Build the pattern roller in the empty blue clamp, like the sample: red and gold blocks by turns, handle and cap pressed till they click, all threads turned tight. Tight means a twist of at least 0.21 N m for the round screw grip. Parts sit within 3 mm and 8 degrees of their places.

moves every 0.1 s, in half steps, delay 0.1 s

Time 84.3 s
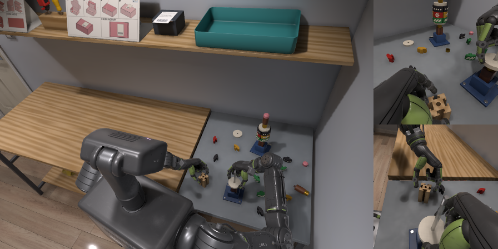C545 R524748401469591474435500576032t516515624i515580625m506544566r490541559l478541554e547718324 L486763416545581462436499423032t515486624i515420625m506456574r491460566l479461559e373713416

L500508500500498500500t500499500r499500500l500500499
Li500501500m500500499r500500499
L499498498i500501500m500500501r500499500l501500500
Lt500499500i500502500m500501500r500500499
Rt500504500i500496500 Lt500495500i500505500m500500501r500500501l500500501
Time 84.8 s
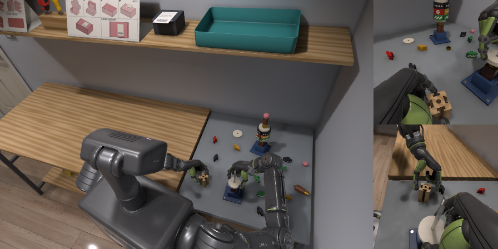C545 R524748401469591474435500576032t516515624i515580625m506544566r490541559l478541554e547718324 L486764416545581462437499422031t515485624i515422625m506456574r490460565l479461559e373714416

Rt500501500i500499500
Rt500498500i500502500 Lt500495500i500505500
Rt500497500i500504500 Lt500496500i500505500
Rt500493500i500507500m500500501r500500501l500500501 Lt500496500i500505500
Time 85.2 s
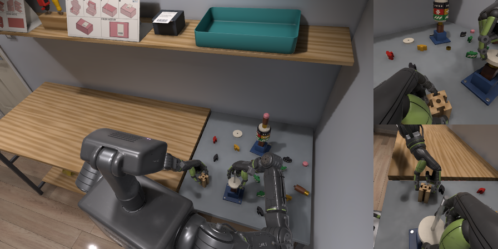C545 R524748401469591474435500576035t516513624i515581625m506544566r490541559l478541554e547718324 L486764416545581462437499422023t515480624i515427625m506456574r490460566l479461560e373714416

Rm500500504r500499503 Lt500496500i500505500
Rm500500506r500499505l500500502 Lt500498500i500502500
Rm500500505r500499505 Lt501494499i501506499m500500498r500500498l500500499
Rm500500503r500500502l500500502 Lm500500497r500500497l501500497
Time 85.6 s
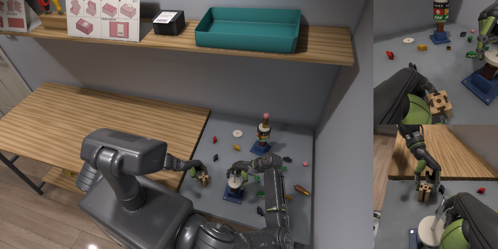C545 R524749401469591474435500576044t516507624i514587625m506543571r491540563l478541555e547718324 L486764416545581462437499422020t515478625i515429626m506456574r490460566l479461560e373714416

Rm500500502r500500502 Lt500493499i500507499m500500497r500500497
Rl500500502 Lt500494499m500500497r500500497l501500497
Rl501498503 Lm500500497r500500497
Lm500500497l500499498
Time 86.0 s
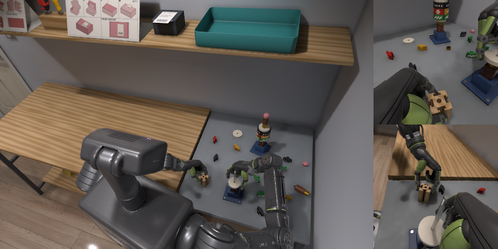C545 R524749401469591474435500576044t516506624i514587625m506543574r491540566l478541558e547718324 L486764416545581462437499422019t515477625i515430626m506456570r490460562l479461556e373714416

Rl500499501 Lr500499498
hold
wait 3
R504496502 L501492497
R516494512 L504474495
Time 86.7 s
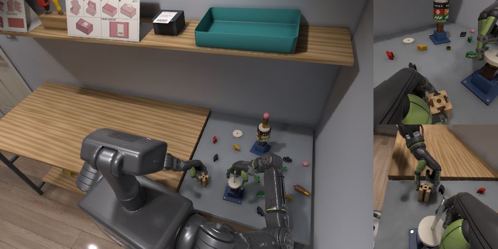C545 R524748401469592474435500576044t516506624i515587625m506543574r491540566l478539559e547718324 L486764416545581462437499422019t515477625i515430626m506456568r490459560l479460554e373714416

R536492523502502499500 L513450495
R566496531506508494500 L526422492
R591502533511514487500 L539402487500498500500e539480533
R604516526514520480500 L548390484500492500500t500493499m500500499l500500499
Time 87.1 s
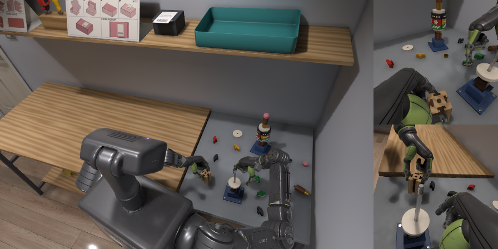C545 R537748408472594479440499580044t516506624i515587625m506543574r491540566l478539559e549714329 L492749414546581463438499422019t515477625i515430626m506456568r490459560l479460554e377711420

R609528514515522478500 L554388481500488500500t500492498i501508498r499499499
R609540505516524475500 L555388475500482500500t501491498i502509498m500499498r499499498l500499498
R604548500515524473500 L558390472500478500500t501490498i502510498m500499498r500499498e608492519
R592556496513522474500 L560394468500474500500t501489498i502511498m500499497r500499498l500499498e626484515
